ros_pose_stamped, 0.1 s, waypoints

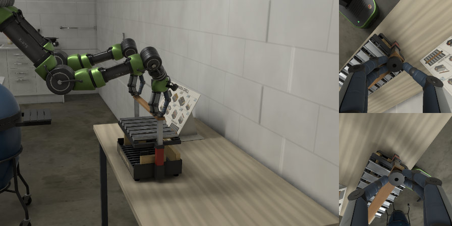R 705 -266 311, -1 -1 -100, -80 -60 1, 29, tips 0 -23 144, 12 22 146, -12 24 147. L 703 127 310, -1 -1 -100, 74 68 -1, 30, tips 0 24 145, 12 -25 147, -12 -23 146. Base. Camera 249 -1731 728, 31 91 -26, 95 -31 2
right_pose: {position: {x: 0.7051, y: -0.2663, z: 0.3106}, orientation: {x: 0.894, y: -0.448, z: -0.002, w: 0.004}}
right_gripper: {position: 0.0294}
right_thumb: {thumb_x: 0.0000, thumb_y: -0.0233, thumb_z: 0.1444}
right_index: {index_x: 0.0115, index_y: 0.0223, index_z: 0.1461}
right_middle: {middle_x: -0.0115, middle_y: 0.0241, middle_z: 0.1465}
left_pose: {position: {x: 0.7029, y: 0.1270, z: 0.3104}, orientation: {x: -0.402, y: -0.916, z: 0.005, w: 0.002}}
left_gripper: {position: 0.0301}
left_thumb: {thumb_x: 0.0000, thumb_y: 0.0235, thumb_z: 0.1446}
left_index: {index_x: 0.0115, index_y: -0.0247, index_z: 0.1466}
left_middle: {middle_x: -0.0115, middle_y: -0.0226, middle_z: 0.1461}
base: {forward: 0.0000, left: 0.0000, turn_left: 0.000}

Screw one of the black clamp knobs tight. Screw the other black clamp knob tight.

right_pose: {position: {x: 0.7032, y: -0.2657, z: 0.3086}, orientation: {x: 0.999, y: 0.046, z: 0.001, w: -0.002}}
right_gripper: {position: 0.0299}
right_thumb: {thumb_x: 0.0000, thumb_y: -0.0223, thumb_z: 0.1441}
right_index: {index_x: 0.0115, index_y: 0.0220, index_z: 0.1459}
right_middle: {middle_x: -0.0115, middle_y: 0.0243, middle_z: 0.1464}
left_pose: {position: {x: 0.7029, y: 0.1270, z: 0.3104}, orientation: {x: 0.030, y: -1.000, z: 0.000, w: 0.002}}
left_gripper: {position: 0.0337}
left_thumb: {thumb_x: 0.0000, thumb_y: 0.0257, thumb_z: 0.1445}
left_index: {index_x: 0.0115, index_y: -0.0250, index_z: 0.1466}
left_middle: {middle_x: -0.0115, middle_y: -0.0242, middle_z: 0.1460}
base: {forward: 0.0003, left: 0.0002, turn_left: 0.000}
